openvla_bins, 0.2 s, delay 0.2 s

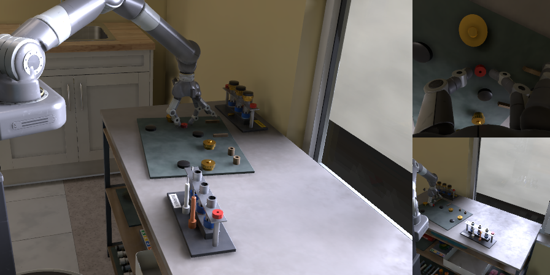R -87 -68 1861, -6 91 42, 87 -16 47, 37, tips 0 -32 176, 30 125 157, 0 28 178, -30 125 157. Base. Camera 759, 6 -91 -42

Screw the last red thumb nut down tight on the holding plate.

128 129 128 128 128 128 39 128 131 128 128 128 128 128 126 128 128 128 128 128 128 128
